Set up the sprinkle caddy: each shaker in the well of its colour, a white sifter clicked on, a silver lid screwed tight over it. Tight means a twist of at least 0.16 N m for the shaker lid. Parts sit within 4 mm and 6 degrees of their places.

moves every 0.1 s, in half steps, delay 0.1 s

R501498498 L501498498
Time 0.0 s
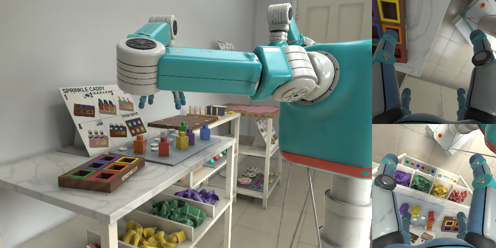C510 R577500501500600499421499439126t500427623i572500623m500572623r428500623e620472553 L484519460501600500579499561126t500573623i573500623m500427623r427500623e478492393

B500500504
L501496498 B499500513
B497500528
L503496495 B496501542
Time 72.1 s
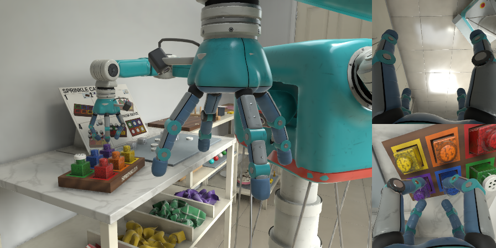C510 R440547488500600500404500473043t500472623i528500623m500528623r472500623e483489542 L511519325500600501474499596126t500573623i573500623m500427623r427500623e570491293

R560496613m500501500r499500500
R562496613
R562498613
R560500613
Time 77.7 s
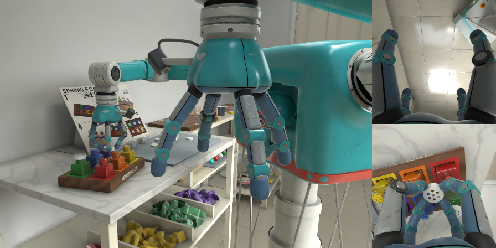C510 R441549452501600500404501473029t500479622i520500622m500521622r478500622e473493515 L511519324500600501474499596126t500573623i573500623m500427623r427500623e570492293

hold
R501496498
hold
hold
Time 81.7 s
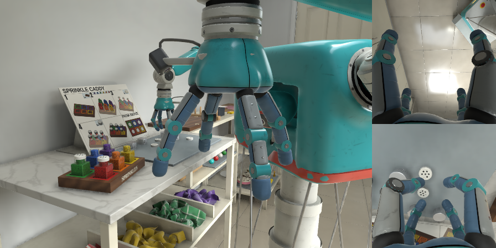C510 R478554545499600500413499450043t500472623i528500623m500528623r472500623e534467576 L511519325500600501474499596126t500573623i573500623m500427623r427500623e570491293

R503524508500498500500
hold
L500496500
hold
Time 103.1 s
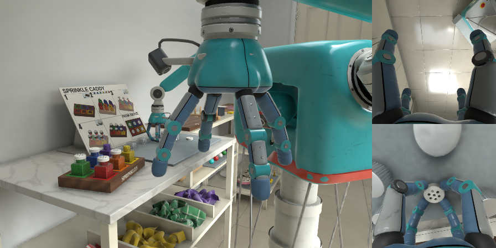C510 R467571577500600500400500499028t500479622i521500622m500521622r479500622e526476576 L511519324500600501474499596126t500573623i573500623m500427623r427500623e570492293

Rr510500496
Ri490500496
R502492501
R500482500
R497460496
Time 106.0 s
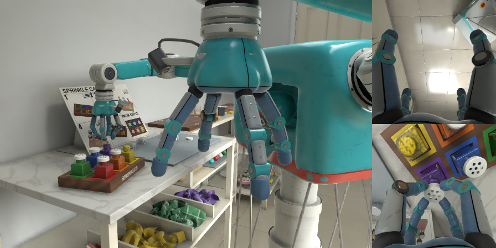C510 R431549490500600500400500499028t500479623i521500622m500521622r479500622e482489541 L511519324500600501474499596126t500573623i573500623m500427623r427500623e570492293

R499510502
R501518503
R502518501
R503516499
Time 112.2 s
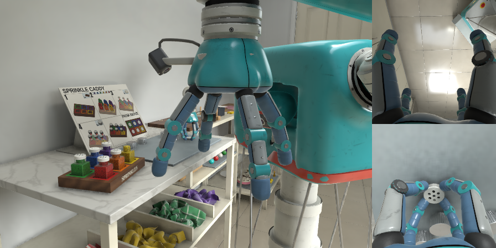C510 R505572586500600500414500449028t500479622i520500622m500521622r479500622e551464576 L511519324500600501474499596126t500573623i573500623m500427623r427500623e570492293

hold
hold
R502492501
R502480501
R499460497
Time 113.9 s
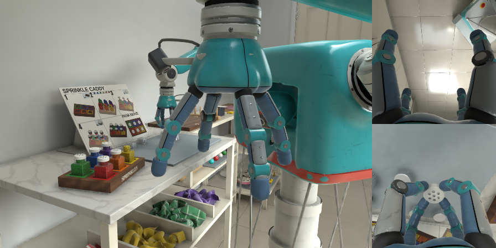C510 R477549536500600500414500449028t500479622i520500622m500521622r479500622e531469576 L511519325500600501474499596126t500573623i573500623m500427623r427500623e570492293

R443496394i490499496r511499496
R443498394501500503500i490498497r511499496
R443498391i490498496r511498495
R444496392i490498496r511498495e399536434
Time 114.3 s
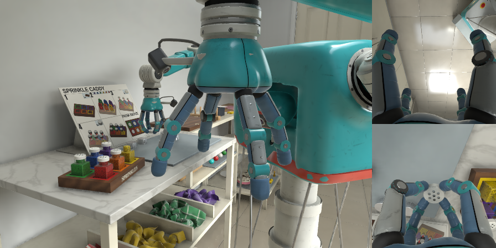C510 R464549513500600500414500449028t500479622i520500622m500521622r479500622e508480568 L511519325500600501474499596126t500573623i573500623m500427623r427500623e570492293

R446496393i490498496r511498496e406528424
R452496404i489498496r510498496
R457498416i489498496r510498496
R467496437i490498496r511498496
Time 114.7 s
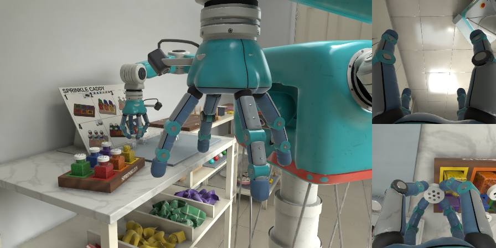C510 R452549492500600500414500449028t500479622i520500623m500521622r479500622e490486552 L511519324500600501474499596126t500573623i573500623m500427623r427500623e570492293

R478496455i490498496r511498496
R489496477i490498496m500490497r511498496
Ri490498495r511498495
Ri490498495r511498495
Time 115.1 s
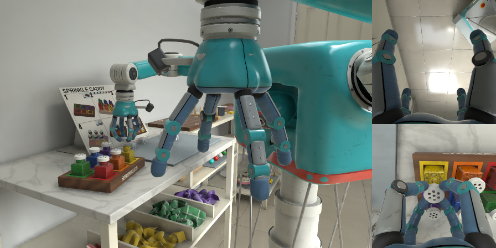C510 R449549486500600500414500449028t500479622i520500622m500521623r479500622e486487547 L511519324500600501474499596126t500573623i573500623m500427623r427500623e570492293

Ri490498495r511498495
R500498500i490498496r511498495
R501506498i490498496m500490496r511498495
R503516499i490498496r511498495
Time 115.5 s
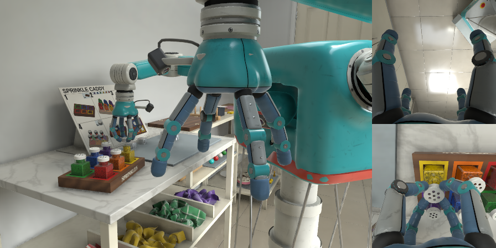C510 R449551486500600500414500449028t500480622i520500622m500521623r479500622e485488547 L511519324500600501474499596126t500573623i573500623m500427623r427500623e570492293

R504518502i490498496r511498495
R502516501i490498496r511498495
R502514501i490498496r511498495
R502514501i490498496r511498495
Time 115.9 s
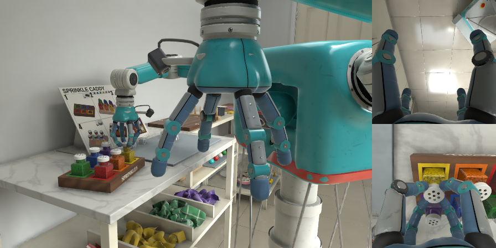C510 R449555486500600500414500449028t500480622i520500622m500521623r479500622e485490547 L511519324500600501474499596126t500573623i573500623m500427623r427500623e570492293

R500512500i490497496r511498496
R502512501i490497496m500491496r510497496
Ri490497496r510497496
Ri490497497r510497496
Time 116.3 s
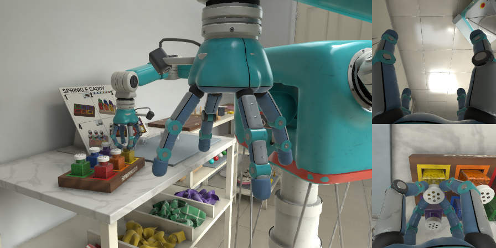C510 R449556486499600500414499449027t500480622i520500622m500520622r480500622e485491547 L511519324500600501474499596126t500573623i573500623m500427623r427500623e570492293

R500508500i491497497r510497496
Ri491497497r511497496
Rt500504499i493498498m500494498r508498497
R502502501t500501499i497499499m500498499r503499499
R502494501t500499500i501500500m500501500r499500500
R500492500t500498500i502500500m500502500r498500500
R500488500500498500500t500497500i503500500m500503500r497500500
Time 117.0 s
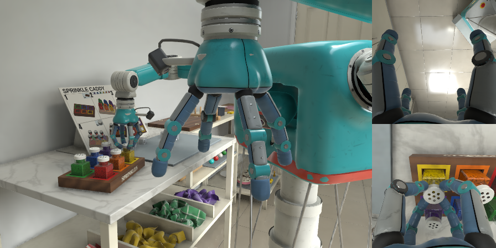C510 R449555486500600500414500449031t500478622i522500622m500522622r478500622e485490547 L511519325500600501474499596126t500573623i573500623m500427623r427500623e570492293

R501468503500488500500t500496500i504500500m500504500r496500500
R500452513500476500500t500491501i510500501m500510501r490500501
R495460547500462500500t500491501
R488474583500454500500i508500501
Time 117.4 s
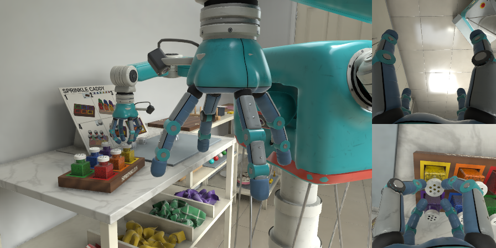C510 R449549488500600500421500438043t500472622i527500623m500528623r472500622e488487550 L511519324500600501474499596126t500573623i573500623m500427623r427500623e570492293

R485486606500450500500m500504500e549476558
R483494615500450500500m500502500r498500500
R484496617501450498500
R484498617501450498500
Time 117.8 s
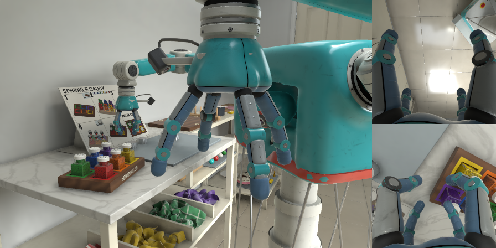C510 R445547514500600500453500412053t500467623i533500623m500533623r467500623e499483561 L511519324500600501474499596126t500573623i573500623m500427623r427500623e570492293

R483498619500448500500t500499500
R482502616500448500500
R484510604500450500500
R489520586500452500500
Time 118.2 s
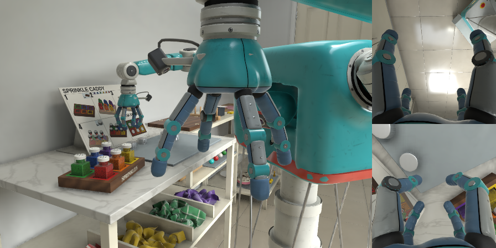C510 R442548539500600500489500401054t500466623i533500623m500533623r467500623e507482568 L511519325500600501474499596126t500573623i573500623m500427623r427500623e570492293

R493528559500456500500
R497530532500466500500
R501518512502482501500
hold
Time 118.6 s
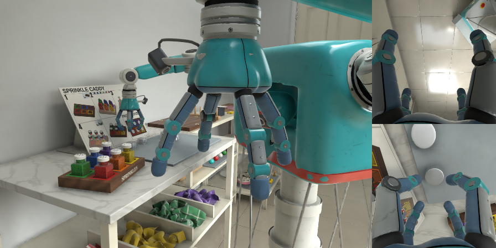C510 R441554548501600500513500401054t500466623i533500623m500533623r467500623e508484569 L511519325500600501474499596126t500573623i573500623m500427623r427500623e570492293

R502496501
R502496501500500500500
hold
R500502500
R502528496
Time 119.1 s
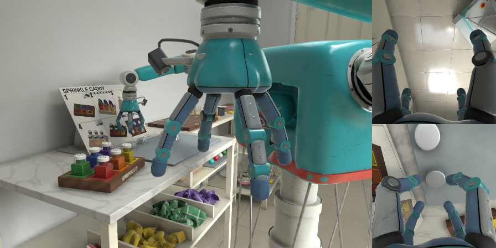C510 R441555548500600500514500401054t500466623i533500623m500533623r467500623e508484569 L511519324500600501474499596126t500573623i573500623m500427623r427500623e570492293

R505554494
R504560496e489518495
R504552497497500501500e491516496
R501534498e493514496
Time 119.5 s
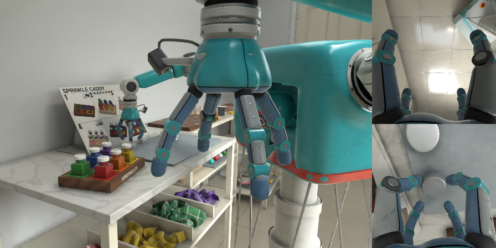C510 R442566547500600500514500401054t500466623i533500623m500533623r467500623e506488568 L511519325500600501474499596126t500573623i573500623m500427623r427500623e570492293

R502520501e495510497
R502506501
R502500501
hold
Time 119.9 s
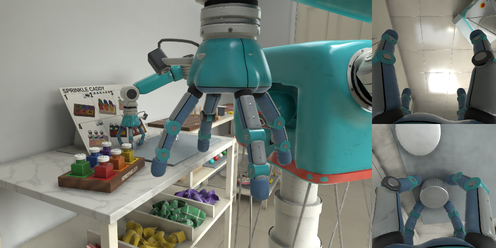C510 R442570547500600500514500401054t500466623i533500623m500533623r467500623e505489568 L511519324500600501474499596126t500573623i573500623m500427623r427500623e570492293

hold
R500494500t500503500i495500499m500496500r504500500
Rt500511500i494500499m500490500r510500500
Ri495500500m500493500
R502498501t500504500i496500500r505500500
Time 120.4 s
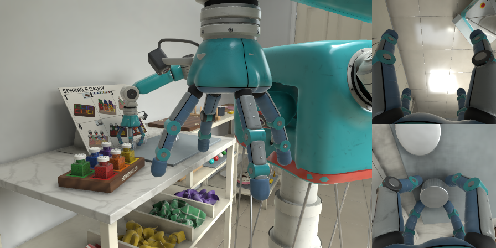C510 R442570547500600500514500401043t500472623i529500623m500528623r472500623e505489568 L511519325500600501474499596126t500573623i573500623m500427623r427500623e570492293

R502496501t500499500i496500500m500499500r504500500
R502490501500498500500i495500500m500499500r499500500
R501470498502486501500t500506498i492500497m500491497r509500497
R499446493502474501500t500517493i478500490m500477489r523500489
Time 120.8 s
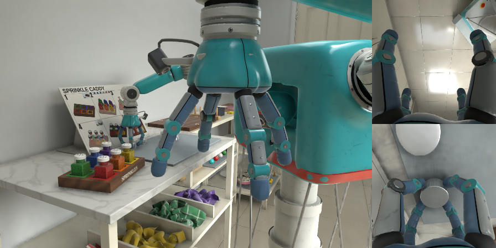C510 R442568547500600500518500402040t500474623i526500623m500527623r474500623e506488568 L511519325500600501474499596126t500573623i573500623m500427623r427500623e570492293

R496424480500462500500t500524488i469500482m500467481r533500481
R493414465500454500500t500519492i475500487m500474487r527500486
R488420438500450500500t500518492
R484438411500448500500i476500488
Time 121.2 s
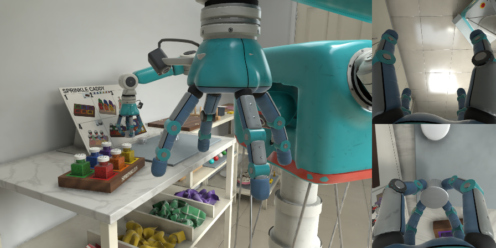C510 R440551539499600500549500413035t500476622i525500622m500525622r476500623e505484567 L511519325500600501474500596126t500573623i573500623m500427623r427500623e570492293

R480462396501450498500t500517492m500475488
R477482388500450500500r525500487e444512450
R478492386500450500500i477500489m500476489e444514443
R479496385500450500500e442512433
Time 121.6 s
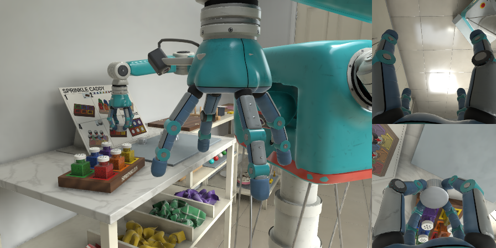C510 R435547518500600500575500434035t500476622i525500622m500525622r476500623e493486556 L511519325500600501474499596126t500573623i573500623m500427623r427500623e570492293

R478496382500450500500
R477496384499450502500
R478498386499450502500
R478496386500450500500
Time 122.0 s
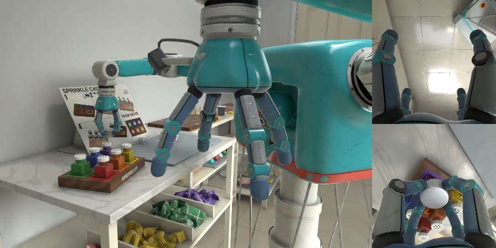C510 R429547493500600500594500467035t500476622i525500622m500525622r476500623e481490539 L511519324500600501474499596126t500573623i573500623m500427623r427500623e570492293

R479496385500450500500
R479496385500450500500
R480496396499450502500
R484496411499450502500
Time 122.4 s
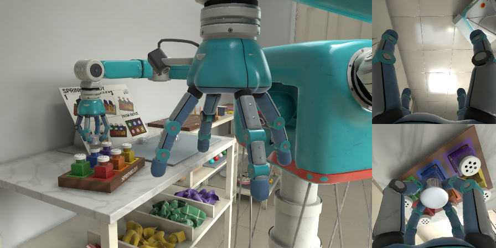C510 R424547468501600500600499504035t500476622i525500622m500525622r476500623e473493517 L511519324500600501474500596126t500573623i573500623m500427623r427500623e570492293

R487494431499458502500r525500488
R493496452500468500500
R496496476500482500500
hold
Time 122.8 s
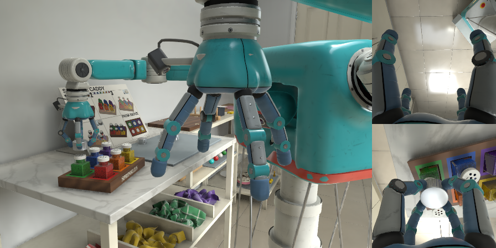C510 R421547455501600500595499532035t500476622i525500622m500525622r476500623e472493504 L511519324500600501474499596126t500573623i573500623m500427623r427500623e570492293

R502496501499500502500
hold
hold
R502506501
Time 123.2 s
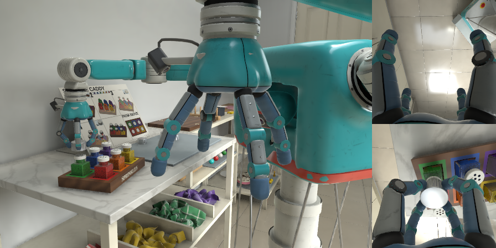C510 R420547454500600500594500533035t500476622i525500622m500525622r476500623e472493505 L511519324500600501474499596126t500573623i573500623m500427623r427500623e570492293

R504514500
R504518500e501504503
R503516499
R500514500i478501490m501476489r525501488
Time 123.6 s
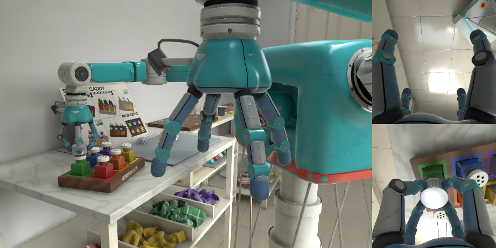C510 R421551454500600500594500533035t500476622i525500622m500525622r476500623e472494505 L511519325500600501474499596126t500573623i573500623m500427623r427500623e570492293

R502514501
R502512501
R503508499500502500500
R502502501500516500500
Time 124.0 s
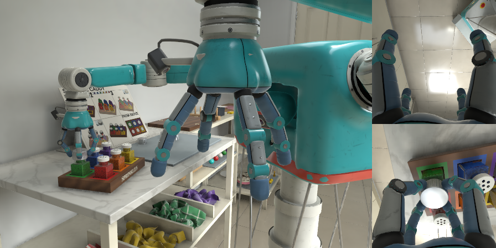C510 R421554454500600500595500532035t500476622i525500622m500525622r476500623e472496504 L511519324500600501474499596126t500573623i573500623m500427623r427500623e570492293

R502498501500536500500
R502496501500568500500
R502496501499594502500
R502498501499606502500e499496502
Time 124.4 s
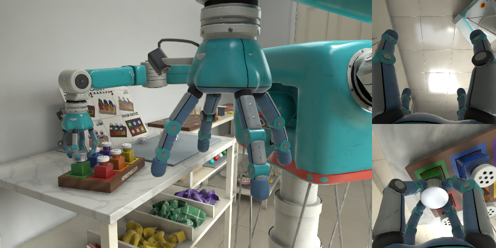C510 R421555454500600500600500495035t500476622i525500622m500525622r476500623e472497505 L511519324500600501474499596126t500573623i573500623m500427623r427500623e570492293

R502498501500610500500
R500496500500612500500
R500496500500610500500i478501490m501477489r524501488
R502498501500612500500
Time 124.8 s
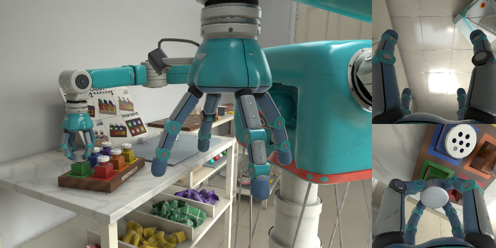C510 R421555454500600500565500424035t500476622i525500622m500525622r476500623e472497505 L511519324500600501474499596126t500573623i573500623m500427623r427500623e570492293

R502498501500612500500e499496497
R500496500499612502500
R500496500499610502500t500519490i475501487m501473486r527501485
R502498501500610500500t500517492i478501490m501477489r524501488
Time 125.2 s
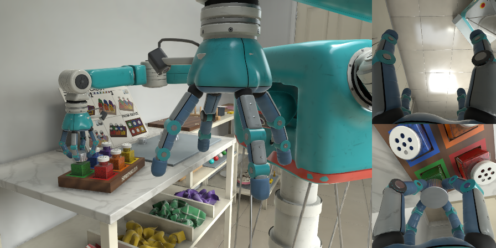C510 R421555454500600500487500401035t500476622i525500622m500525622r476500623e472497505 L511519324500600501474499596126t500573623i573500623m500427623r427500623e570492293

R502498501500610500500t500519490i475501487m501473486r527501485e500498500
R500496500499610502500t500518491i476501488m501474487r526501486
R500496500499612502500t500521489i472501485m501471484r530501483
R500498500500610500500t500523488i469501483m501468482r533501480
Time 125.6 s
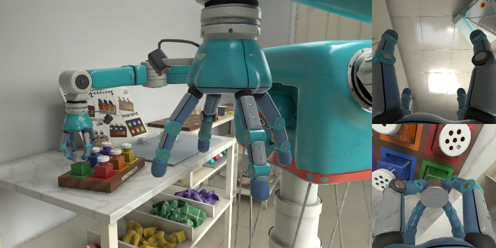C510 R421555454500600500413500451035t500476622i525500622m500525622r476500622e472497505 L511519325500600501474499596126t500573623i573500623m500427623r427500623e570492293

R500498500500610500500t500524486i468501481m501466480r534501478e501496498
R500496500499610502500i468501481m501467480r534501478
R500496500499610502500t500524487i469501482m501467481r534501479
R500496500499610502500i468501482m501467481r534501479 L502496501
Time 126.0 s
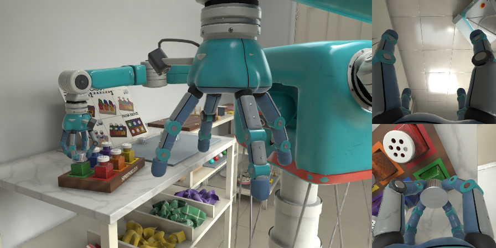C510 R421555454500600500405500532035t500477622i524500622m500525622r476500622e472497505 L511519325500600501474499596126t500573623i573500623m500427623r427500623e570492293

R502498501501610503500i468501481m501467480r534501479
R502498501502612501500i468501481m501467480r534501479e501496498
R500496500499612502500t500521489i471502484m502470483r531502482
R499496502499612502500t500517492i478502489m502476488r525502487
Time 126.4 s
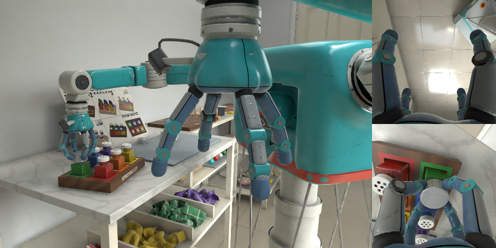C510 R421555454500600500459500591035t500477622i524500622m500525622r476500622e472496504 L511519324500600501474499596126t500573623i573500623m500427623r427500623e570492293

R501496503499610502500i478502489m502476488r525502487
R502498501500602500500i477502489m502476488r525502487e500496500
R500498500500586500500i477502489m502475488r525502487
R500496500501552503500t500519491i475502488m502474487r527502486
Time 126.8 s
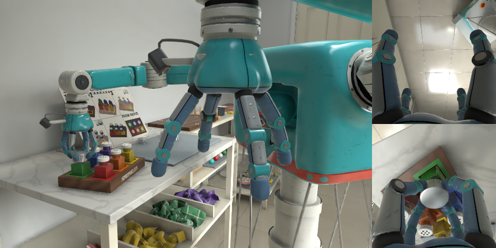C510 R421555454501600500531500595035t500476622i525500622m500525622r476500622e472496504 L511519324500600501474499596126t500573623i573500623m500427623r427500623e570492293

R502496501501518503500t500518492i477502489m502475488r525502487
Ri477502489m502475488r525502487
Rt500517492i477502489m502476488r525502487
Rt500513494i482502492m502481492r519502491
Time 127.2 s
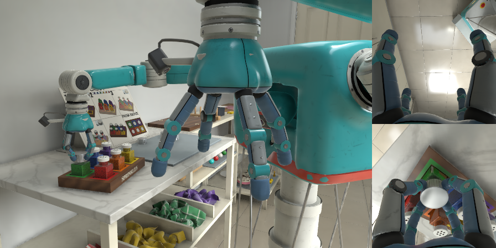C510 R421555454500600500539500592035t500476622i525500622m500525622r476500622e472496505 L511519324500600501474499596126t500573623i573500623m500427623r427500623e570492293

R499496502500498500500t500505498i494501498m501493498r507501498
R499496502500492500500t500499500i501500500m500501500r499500500
R502496501500474500500t500498500i502500500m500502500r498500500
R502496501500454500500t500497500i503500500m500503500r497500500
R502496501500428500500t500496500i504500500m500503500r497500500
